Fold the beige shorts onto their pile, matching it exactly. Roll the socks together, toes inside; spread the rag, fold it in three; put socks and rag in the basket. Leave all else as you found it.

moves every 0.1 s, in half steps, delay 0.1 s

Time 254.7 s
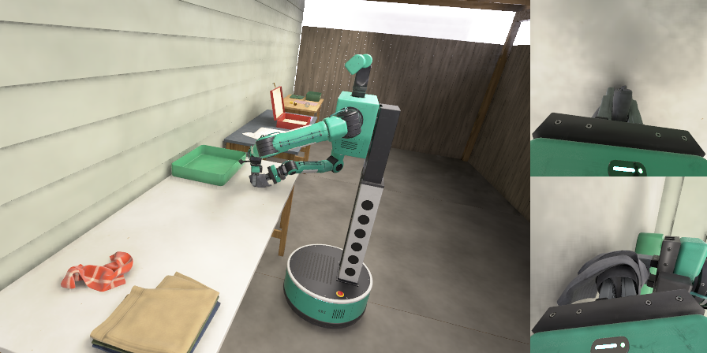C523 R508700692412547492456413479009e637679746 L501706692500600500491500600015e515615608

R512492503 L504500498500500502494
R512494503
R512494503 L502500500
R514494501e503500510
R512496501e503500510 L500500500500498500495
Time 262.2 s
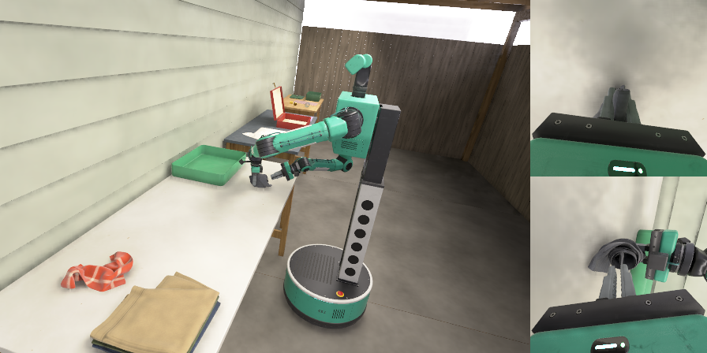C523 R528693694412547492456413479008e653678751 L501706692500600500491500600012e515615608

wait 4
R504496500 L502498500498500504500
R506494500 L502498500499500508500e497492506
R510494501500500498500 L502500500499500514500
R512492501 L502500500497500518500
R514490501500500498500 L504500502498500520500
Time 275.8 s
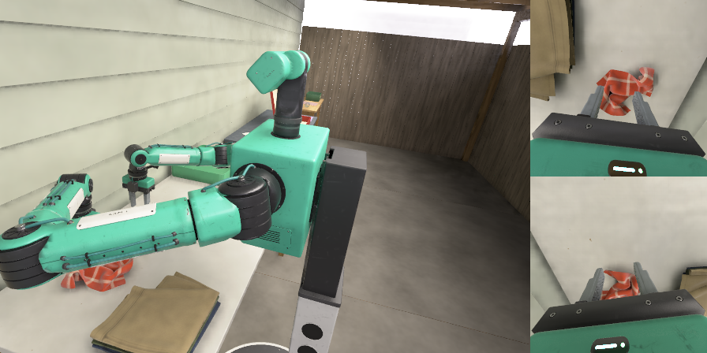C523 R392662517500600500597500475050e466621575 L374662450500600500403500526050e407596364

B501510500
hold
hold
hold
hold
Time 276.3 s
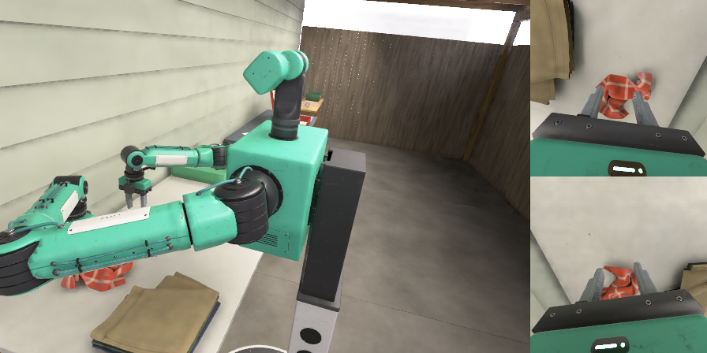C523 R391662515500600500597500475050e465621572 L373662448500600499403500526050e406596362

hold
hold
R500500498500496500500 L504500500500496500500
R500502500500490500500 L506500502500490500500
R498502500500486500500 L508502501500486500500
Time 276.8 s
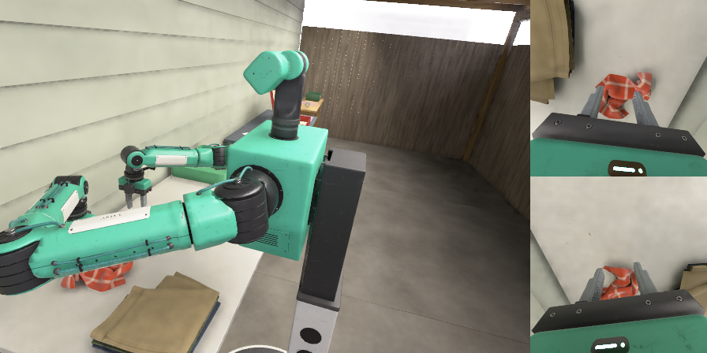C523 R391662515500600500597500478050e464621572 L374662448500600499403500522050e406597362

R496502500500484500500 L508504501500484500500
R496504498500482500500 L508504501500482500500
R496506496500480500500 L510504501500480500500
R494506497500478500500 L510506501500478500500
R494506498500476500500 L510508503500476500500
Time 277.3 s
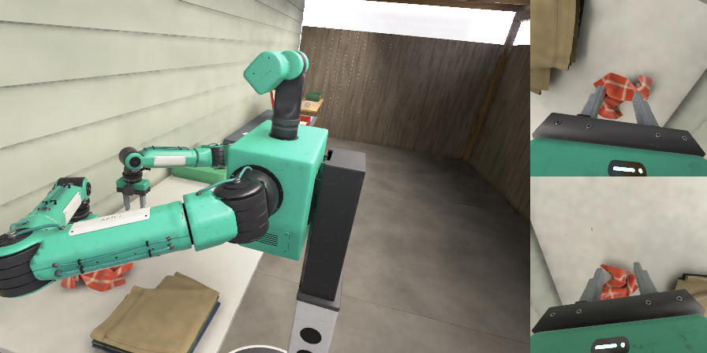C523 R389664515500600500600500495050e463620571 L375664448500600499400500505050e406598361

R494508498500472500500 L512508503500472500500
R492508497500472502500 L512508503500470500500
R492508497500470502500 L512508503500470500500
R492510497500468500500 L512510503500470500500
R490510495500468500500 L514512503500468500500
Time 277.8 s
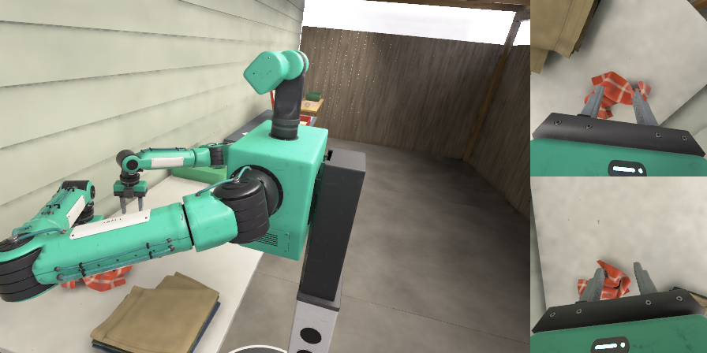C523 R386667514500600500598500521050e462619570 L378666449500600500402500479050e407601362

R489510493500466500500 L514512505500466500500e499506508
R489512493500464500500 L515512507500464500500
R490514495500464500500 L515512507500464502500
R489516493500464500500 L515516507500464500500
R489516491500464502500 L515516509500464500500
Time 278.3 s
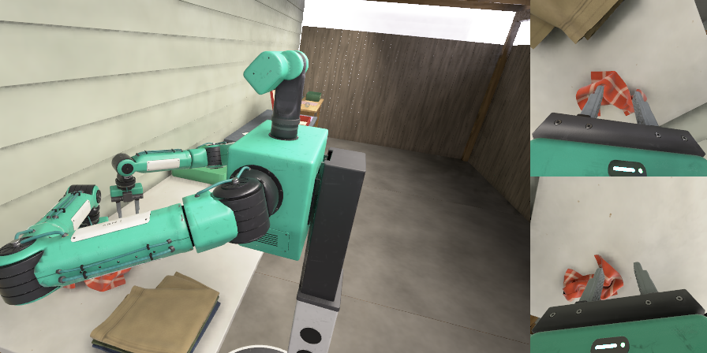C523 R383670512500600500586500551050e459618567 L381670451500600500414500449050e407604362

R489518489500464502500 L515518509500464500500
R489518491500464500500 L515518509500464500500
R489518489500466500500 L515520511500466500500
R489520487500468500500 L515520515500468500500
R489520485500472500500 L515520515500472500500
